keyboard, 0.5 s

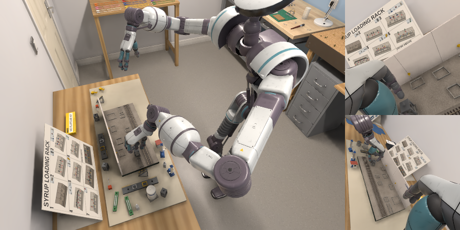R -252 794 1164, -1 100 0, -44 -1 -90, 119, tips 21 -14 152, 30 130 154, 6 130 155. L -196 1000 685, -5 100 -2, 89 6 46, 20, tips 22 -29 153, 23 -87 155, 9 -54 93. Base. Camera 1958, -1 74 68, 100 1 0

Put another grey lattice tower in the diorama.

L> a28 r71 s15 q14 x1
